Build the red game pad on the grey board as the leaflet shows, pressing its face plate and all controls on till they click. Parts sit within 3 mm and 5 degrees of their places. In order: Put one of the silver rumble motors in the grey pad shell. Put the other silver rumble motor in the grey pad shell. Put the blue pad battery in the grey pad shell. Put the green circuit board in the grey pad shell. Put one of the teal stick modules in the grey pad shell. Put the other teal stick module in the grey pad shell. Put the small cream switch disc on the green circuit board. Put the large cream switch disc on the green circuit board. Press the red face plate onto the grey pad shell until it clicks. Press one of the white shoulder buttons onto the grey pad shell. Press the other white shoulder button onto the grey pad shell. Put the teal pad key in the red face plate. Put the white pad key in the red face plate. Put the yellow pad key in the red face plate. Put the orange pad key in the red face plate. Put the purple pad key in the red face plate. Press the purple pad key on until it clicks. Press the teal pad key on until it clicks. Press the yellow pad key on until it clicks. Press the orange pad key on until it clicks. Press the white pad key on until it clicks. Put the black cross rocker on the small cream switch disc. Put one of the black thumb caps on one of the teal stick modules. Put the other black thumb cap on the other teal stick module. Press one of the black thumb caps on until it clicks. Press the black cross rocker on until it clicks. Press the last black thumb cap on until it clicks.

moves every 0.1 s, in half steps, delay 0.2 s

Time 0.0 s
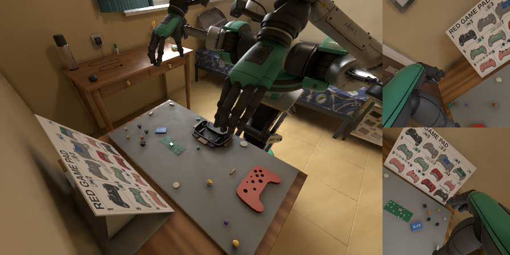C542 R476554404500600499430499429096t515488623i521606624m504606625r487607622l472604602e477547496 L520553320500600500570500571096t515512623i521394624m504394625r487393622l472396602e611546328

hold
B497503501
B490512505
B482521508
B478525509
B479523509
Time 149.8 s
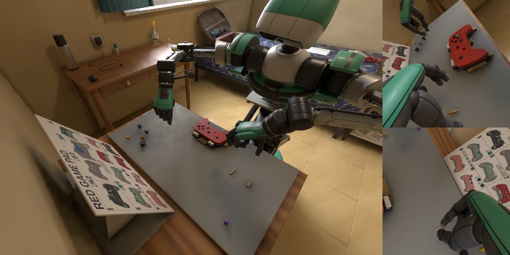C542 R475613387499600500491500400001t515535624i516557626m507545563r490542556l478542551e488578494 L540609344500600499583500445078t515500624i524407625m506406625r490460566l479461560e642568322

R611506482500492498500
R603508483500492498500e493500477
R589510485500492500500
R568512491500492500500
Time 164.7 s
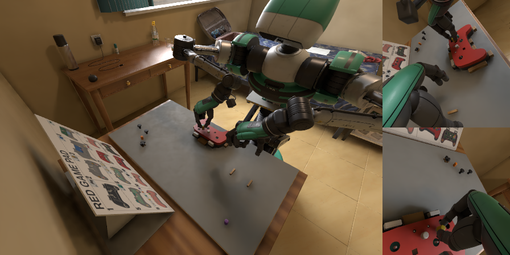C542 R507620388499600499400499499001t515534624i516556626m506545563r490543556l478541551e486562459 L540609344500600499583500445078t515500624i524407625m506406625r490460566l479461560e642568322

hold
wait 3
R502502500
R502504500
R500504500
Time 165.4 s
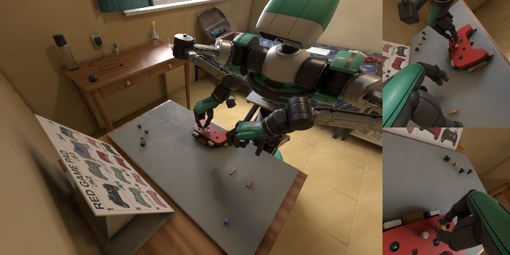C542 R507621388499600499400499499001t515534624i516556626m506545563r490543556l478541551e486561459 L540609344500600499583500445078t515500624i524407625m506406625r490460566l479461560e642568322

R500504500
hold
hold
hold
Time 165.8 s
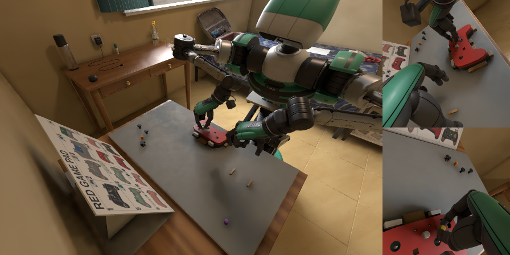C542 R507622388500600500400500499001t515534624i516556626m506545563r490543556l478541551e486561459 L540609344500600499583500445078t515500624i524407625m506406625r490460566l479461560e642568322

R500500500
R500502500
hold
hold
hold
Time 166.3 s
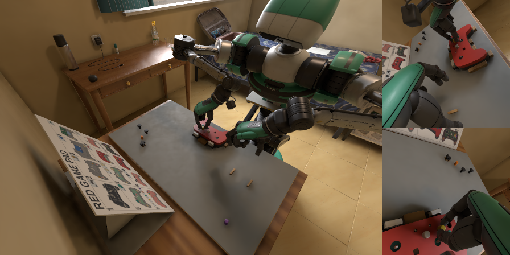C542 R507622388500600500400500499001t515534624i516556626m506545563r490543556l478541551e486561459 L540609344500600499583500445078t515500624i524407625m506406625r490460566l479461560e642568322

Rt501506498i500495498
Rt500499500i500499500
Ri500501500
Rt500498500i500501500
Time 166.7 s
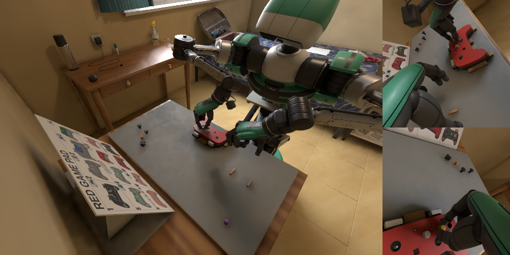C542 R507622388500600500400500499001t515534624i516556626m506545563r490543556l478541551e486561459 L540609344500600499583500445078t515500624i524407625m506406625r490460566l479461560e642568322

Rt500498500i500502500
Rt500497500i500503500
Rt500496500i499507500m500498503r500500503l500500502
Rt500498500m500498505r500499504l500499503
